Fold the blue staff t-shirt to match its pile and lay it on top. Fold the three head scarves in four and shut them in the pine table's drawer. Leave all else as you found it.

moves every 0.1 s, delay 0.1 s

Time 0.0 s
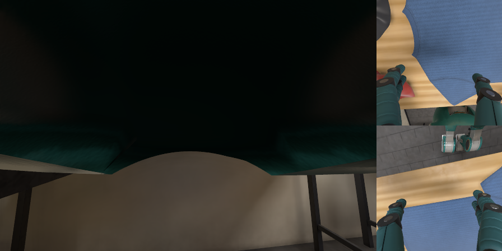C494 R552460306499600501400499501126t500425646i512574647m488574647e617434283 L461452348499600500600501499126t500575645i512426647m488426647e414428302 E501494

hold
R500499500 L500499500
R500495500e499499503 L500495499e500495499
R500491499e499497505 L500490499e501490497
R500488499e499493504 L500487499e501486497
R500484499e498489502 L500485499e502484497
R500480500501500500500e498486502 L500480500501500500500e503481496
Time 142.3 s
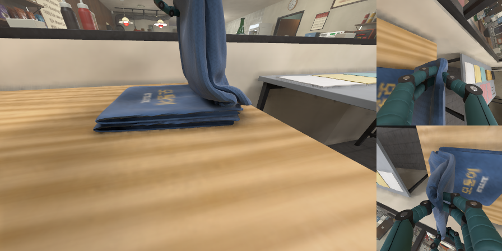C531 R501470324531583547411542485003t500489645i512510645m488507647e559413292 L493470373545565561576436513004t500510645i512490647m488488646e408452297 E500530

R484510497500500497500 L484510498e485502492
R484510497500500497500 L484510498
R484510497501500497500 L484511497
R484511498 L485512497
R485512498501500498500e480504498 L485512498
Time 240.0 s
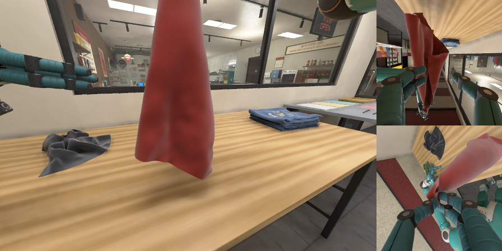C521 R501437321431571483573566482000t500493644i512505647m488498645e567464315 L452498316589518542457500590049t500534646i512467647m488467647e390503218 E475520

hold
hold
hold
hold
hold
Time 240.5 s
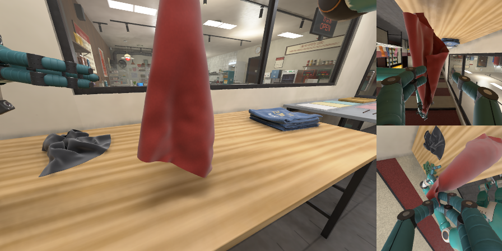C521 R500437321431571483573566482000t500493644i512505647m488498645e567464315 L453498316589517542457500590049t500534646i512467647m488467647e390503219 E475520

hold
hold
hold
hold
hold
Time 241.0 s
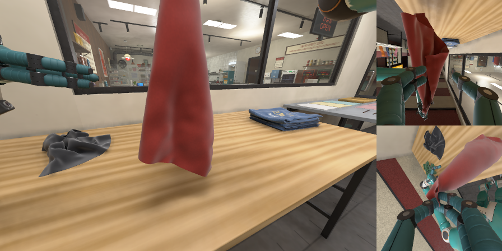C521 R500437321431571483573566482000t500493644i512505647m488498645e567464315 L453498316589517542457500590049t500534646i512467647m488467647e390503219 E475520

L500501500503500500500t500496500i500503500m500503500
L502503500507500500500t500495500i500505500m500505500
L504506501511500500500t500495500i500505500
L505508501515500501500t500495500i500505500m500505500
L505509501518500501500t500495500i500505500m500505500
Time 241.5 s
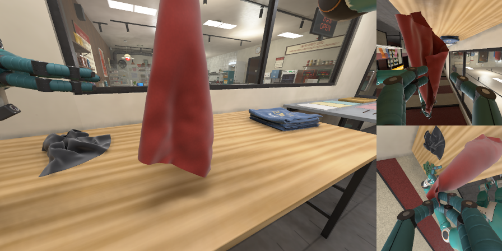C521 R500437321431571483573566482000t500493644i512505647m488498645e567464315 L454499316589513544457491590042t500530646i512471647m488471647e392507218 E475520

L506509501518500501500t500498500i500502500m500501500
L506509501517500501500t500495498i500504499m500504499
L507509500517500501500t500498500i500502500m500502500
L507509501517500500500t500494499i500504499m500504499
L507508501518499500500t500490497i500508498m500508498
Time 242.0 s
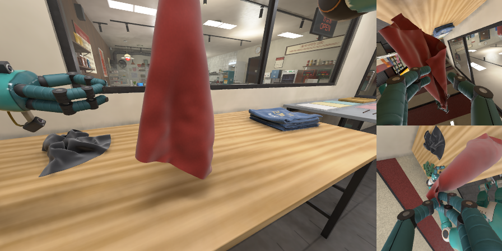C521 R501437321431571483573566482000t500493644i512505647m488498645e567464315 L457503317589500546458460582031t500524645i512476646m488476646e399519217 E475520

L507508501518499501500t500501500i500500501m500500501
L507508501517500501500i500498501m500498501
L507507501517500501500
L508507501517499501500t500503501
L508507501517497500500
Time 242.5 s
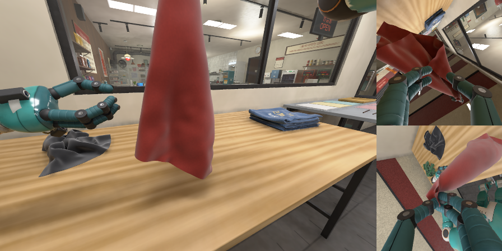C521 R501437321431571483573566482000t500493644i512505647m488498645e567464315 L461507318589485544458435563028t500523645i512478647m488478646e409528218 E475520

L508507501517495499500
L509507501517494499500
L509506501516494499500
L509506501516494499500
L510506501516494499500
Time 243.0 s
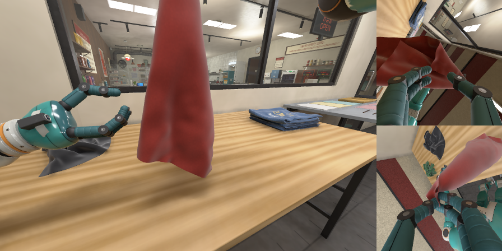C521 R501437321431571483573566482000t500493644i512505647m488498645e567464315 L465510318585470544453419536030t500524645i512477647m488477646e420537218 E475520

L510507502516494499500
L510506501517494499500
L510505501517494499500
L510505501516494499500
L511505502516494499500
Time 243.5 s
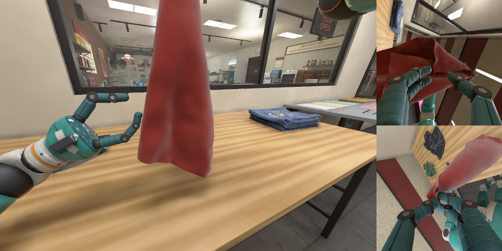C521 R500437321431571483573566482000t500493644i512505647m488498645e567464315 L470513319579454541449414502030t500524645i512477647m488477646e433542220 E475520

L510505502516494499500
L508503501512496499500
L505502501508497499500
hold
L501500500
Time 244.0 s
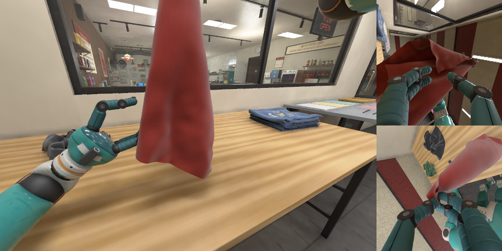C521 R501437321431571483573566482000t500493644i512505647m488498645e567464315 L475515320574443535448418476030t500524645i512477647m488477646e442541225 E475520

hold
hold
hold
L503499501
L506498502
L511495504
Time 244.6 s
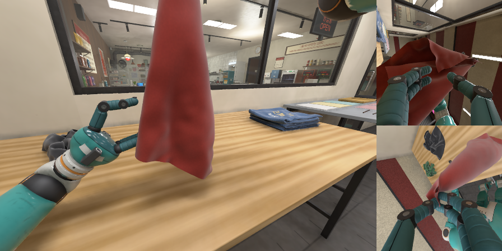C521 R500437321431571483573566482000t500493644i512505647m488498645e567464315 L475515320574442535448418476030t500524645i512477647m488477646e442541225 E475520

L515492505501500501500
L517491506
L516492506
L514491506
L512489506
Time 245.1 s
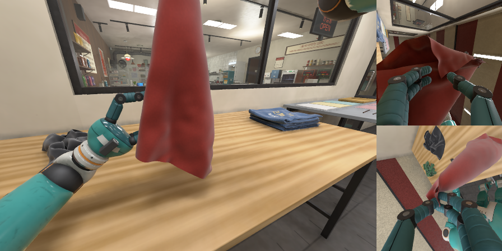C521 R501437321431571483573566482000t500493644i512505647m488498645e567464315 L483511322574443535448418475030t500524645i512477647m488477646e446540227 E475520

L508485505
L503483502
L501486500
L500491500
hold
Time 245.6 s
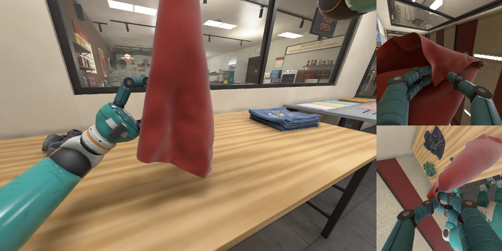C521 R501437321431571483573566482000t500493644i512505647m488498645e567464315 L487503324574443535448418475030t500524645i512477647m488477646e447539229 E475520

hold
hold
hold
hold
hold
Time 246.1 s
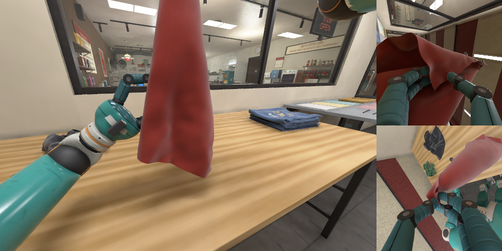C521 R500437321431571483573566482000t500493644i512505647m488498645e567464315 L487502324574443535448418475030t500524645i512477647m488477646e446539229 E475520

hold
L500499500
hold
hold
hold
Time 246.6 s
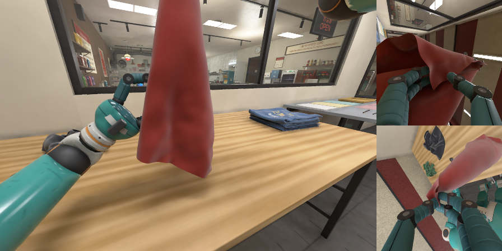C521 R500437321431571483573566482000t500493644i512505647m488498645e567464315 L487502324574443535448418475030t500524645i512477647m488477646e447539229 E475520

Lt500495500i500505500m500505500
L500498501
L500496502499500500500i500505500m500505500
L500496502t500495500i500505500m500505500
L500497501i500505500m500505500
L500497501500500499500t500496500i500505500m500505500
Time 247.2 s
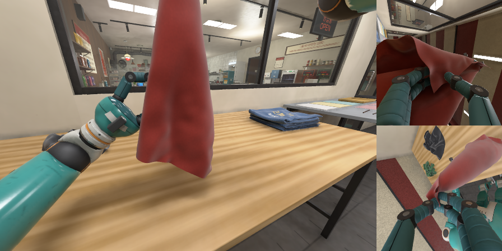C521 R501437321431571483573566482000t500493644i512505647m488498645e567464315 L487501325574443535448418476017t500518645i512483647m488483647e446539229 E475520

Lt500495500i500505500m500505500
Li500505500m500505500
Lt500495500i500505500m500505500
Lt500495500i500505500m500505500
Li500505500m500505500
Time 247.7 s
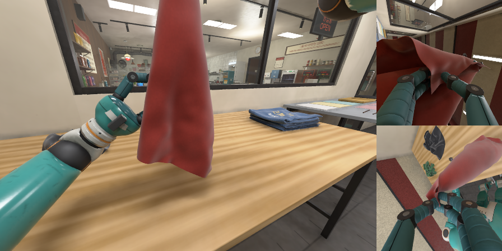C521 R500437321431571483573566482000t500493644i512505647m488498645e567464315 L487500325574442535448418476004t500511645i512490647m488490647e446539230 E475520

Lt500495500i500505500m500505500
Lt500495500i500506500m500505500
Li500506500m500506500
Lt500495498i500504498m500504498
Lt500488494i500510495m500510495
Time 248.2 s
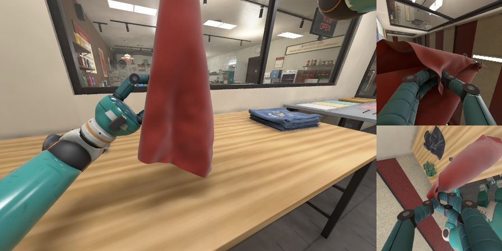C521 R500437321431571483573566482000t500493644i512505647m488498645e567464315 L487500325574442535448418476000t500508647i512495648m488495648e446539230 E475520

Lt500482491i500515493m500514493
Lt500480490i500517492m500516493
Lm500516493
hold
hold
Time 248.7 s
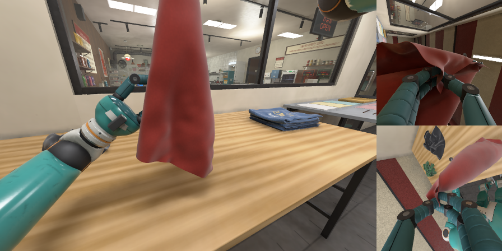C521 R500437321431571483573566482000t500493644i512505647m488498645e567464315 L487500325574442535448418476000t500507646i512495648m488496647e446539230 E475520

hold
hold
hold
hold
hold
hold
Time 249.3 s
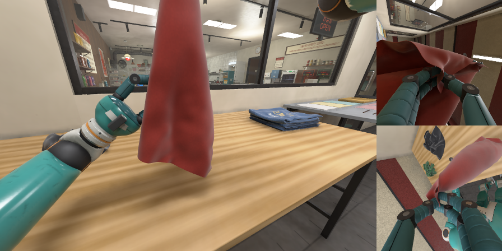C521 R500437321431571483573566482000t500493644i512505647m488498645e567464315 L487500325574442535448418476000t500507646i512495648m488496647e446539230 E475520

hold
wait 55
R500501500498501500500 L496498497498501501500
R501502501496502499500e507499499 L490495494495502502500
R501503501492503499500e513497498 L482491491492503504500
R502504501490504499500e515498498 L476486487489504505500
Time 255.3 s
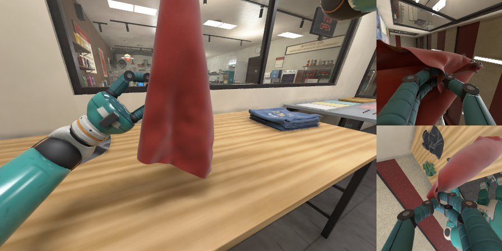C521 R501438322431570482573565478000t500493644i512505647m488498645e568464315 L484499323576446537449416481000t500507646i512495648m488496647e444540228 E475520

R502507501488504499500e515500499 L475485485487504505500
R501507501488504499500e515500499 L476485486487504505500
R502506501488505498500e514500498 L478484488487505505500
R503506501488505498500e510503498 L480483489487505505500
R502508501488505499500 L483484490487505505500
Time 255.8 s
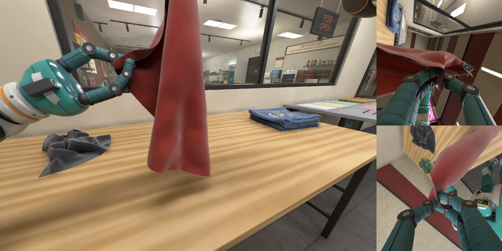C521 R502441322431567472572556458000t500493644i512505647m488498645e576464314 L471491316584464541458410507000t500507646i512496647m488496647e423537221 E475520

R501509502489505499500 L485484491487504505500
R502508501491504499500 L487482492487503504500
R503509501493504500500 L488482492486502503500
R502509501495504500500 L489483492485501502500
R502510501495503500500 L490482492485500502500
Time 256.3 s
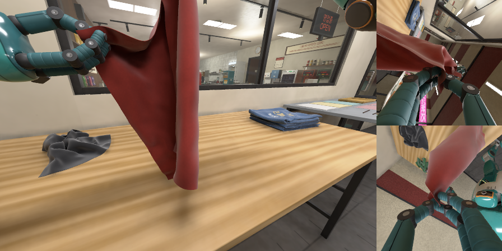C521 R503446323429563467568546443000t500493644i512505647m488497645e579469314 L464482311588482543466412533000t500507646i512496647m488497647e405525218 E475520

R502510500494503500500 L490481493486500502500
R502511501494504500500 L491482494486501502500
R502512501494504500500 L492482494485501502500
R502512501494504500500 L493481494485501502500
R502512501495503500500 L494482495485501503500
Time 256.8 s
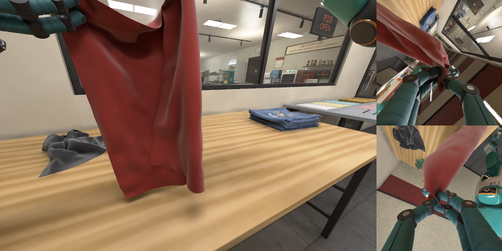C521 R504452323427559465564539434000t500493644i512505647m488497645e583475313 L459473307589499546470424557000t500507646i512496647m488497647e392509215 E475520

R502512501495503500500 L494481496485501503500
R502513500494504500500 L496482498486501502500
R501514500494504500500 L497482498486500502500
R500514500494503500500 L499483499485499502500
R499514500494503500500 L500482499485498502500
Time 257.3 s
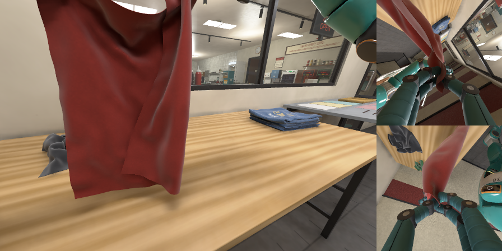C521 R504460323424555464558531425000t500493644i512505647m488497645e588483311 L457463306589517543473443578000t500507646i512495648m488497647e385488217 E475520

R498515499494503501500e508512495 L501482500486497501500
R497516498494503501500 L502483500486496501500
R495517498494503500500 L503483500486495502500
R493518498494504500500e498519497 L503483501486495502500
R491519497493504500500 L504483501486496501500
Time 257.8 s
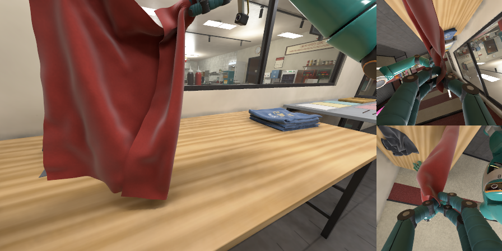C521 R503468322422550463554523419000t500493644i512505647m488497644e590489309 L457455306585530543469463588000t500507646i512495648m488497647e384475219 E475520

R490519496493503500500 L504484501486496501500
R490519495494503501500 L506483501486496501500
R489520495494503501500 L507483501486495501500
R488521495494503500500 L508484502486495502500
R488520496494503500500 L508484503486496502500
